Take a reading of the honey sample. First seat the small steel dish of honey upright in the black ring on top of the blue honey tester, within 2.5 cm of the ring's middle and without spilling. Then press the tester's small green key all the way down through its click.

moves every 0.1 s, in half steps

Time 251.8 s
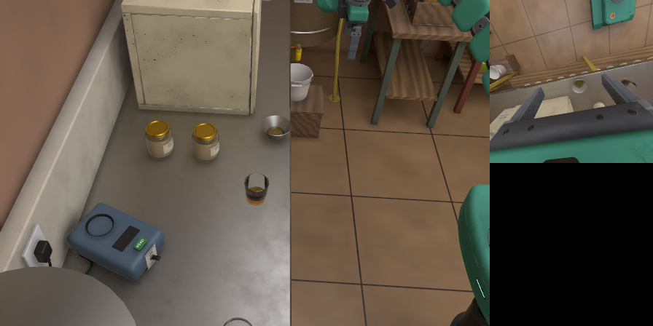C547 R574687536500600501493501400110e603610484

R500498500
R501502501
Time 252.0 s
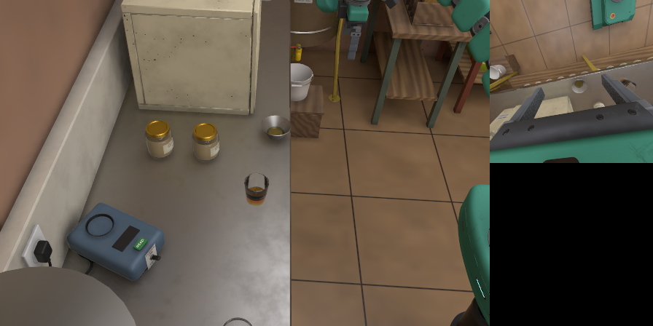C547 R573687536500600501493501400110e603610484

R503514500e500518500
R503532500e501534499
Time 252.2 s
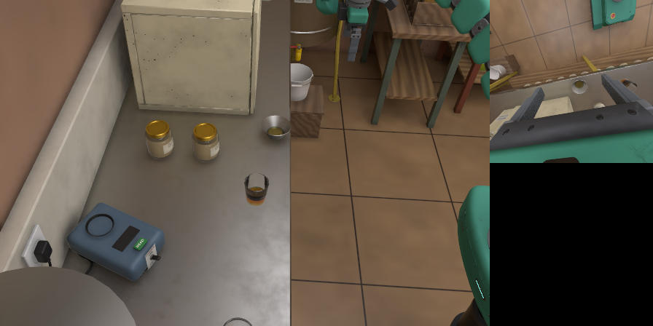C547 R574689536500600501493501400110e603611484

R499546499e500544500
R500550500e499546501
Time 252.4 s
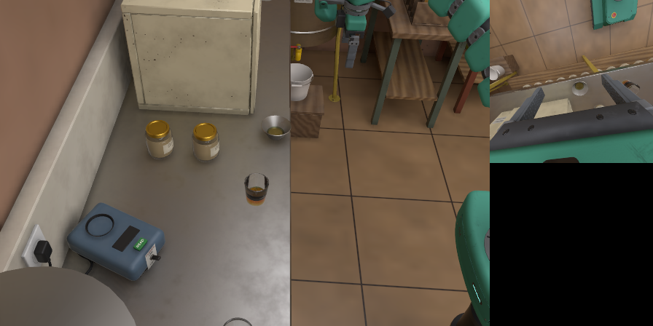C547 R574695536500600501493501400110e603616484

R503544500e500544500
R500538500e500540500
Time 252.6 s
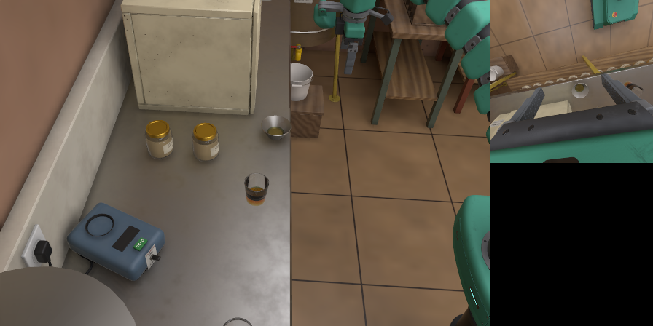C547 R574699536500600501493501400110e603621484

R500532500e500536500
R500534500e500538500
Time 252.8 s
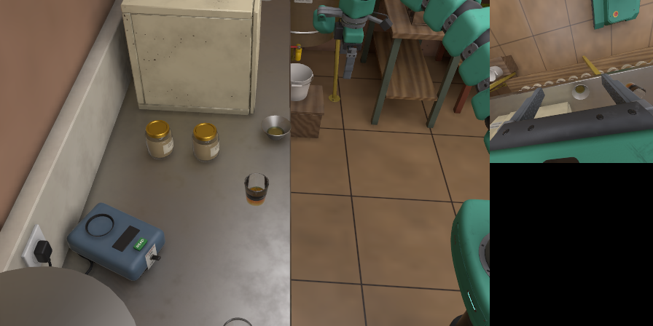C547 R574702536500600501493501400110e603625484

R501528499e501538499
R503516500e501528499
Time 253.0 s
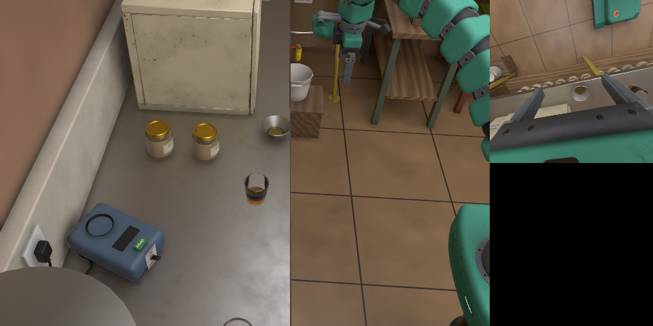C547 R574706536500600501493501400110e603629484

R503504500
hold
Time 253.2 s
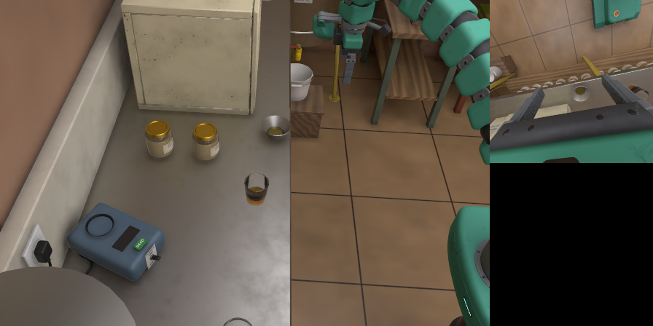C547 R574707536500600501493501400110e603630484

R500498500
hold
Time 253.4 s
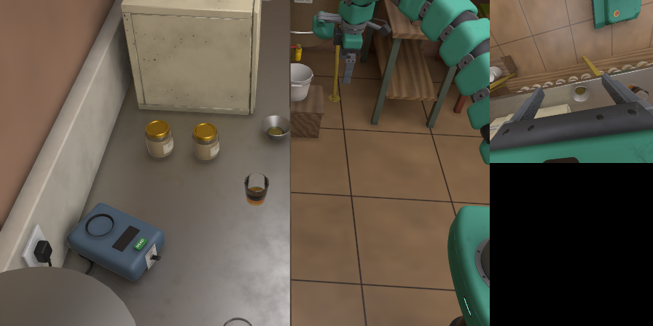C547 R574706536500600501493501400110e603630484

R500498500
R490510496503502505500
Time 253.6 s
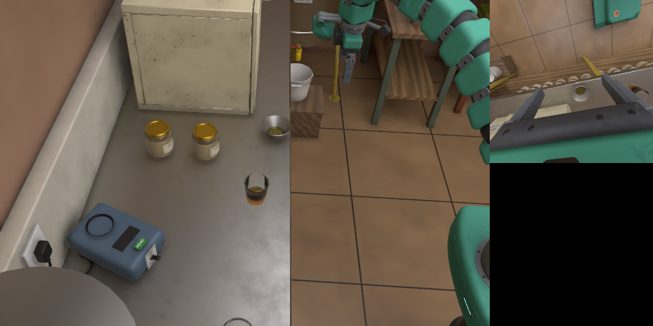C547 R573707536499600501493501400110e603630484

R475524491506506514500
R464534486507512522500
